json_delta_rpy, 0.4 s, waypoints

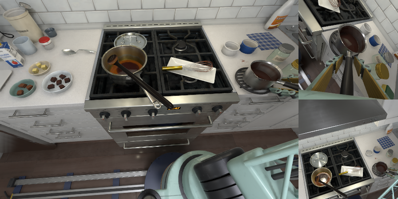R 386 -430 50, 65 13 -75, 62 -67 42, 52. Camera 49 206 523, 53 -3 -84, -6 -100 0

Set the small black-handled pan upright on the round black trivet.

{"arm": {"position": {"x": -6.0, "y": 0.4, "z": 10.0}, "rotation": {"roll": 0.7, "pitch": 0.3, "yaw": 0.4}, "grip": 0.32}}
